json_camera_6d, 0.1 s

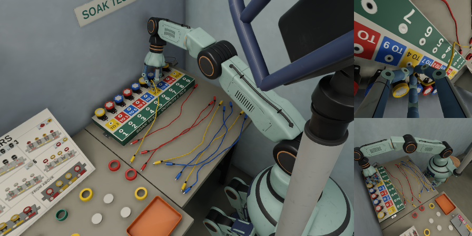R -113 -157 1074, -15 88 44, -59 28 -75, 4, tips 0 -8 145, 11 6 146, -9 6 145. Base. Camera 781, -3 -65 -76
{"arm": {"position": [-0.113, -0.157, 1.074], "rotation": [0.791, 0.376, -0.482, -0.593, 0.280, -0.755], "gripper": 0.004, "thumb": [0.000, -0.008, 0.145], "index": [0.011, 0.006, 0.146], "middle": [-0.009, 0.006, 0.145]}, "base": [0.000, 0.000, 0.000]}

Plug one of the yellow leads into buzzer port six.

{"arm": {"position": [-0.113, -0.152, 1.079], "rotation": [0.791, 0.377, -0.482, -0.594, 0.280, -0.755], "gripper": 0.026, "thumb": [0.000, 0.011, 0.134], "index": [-0.025, -0.009, 0.115], "middle": [0.025, -0.008, 0.116]}, "base": [0.000, 0.000, 0.000]}
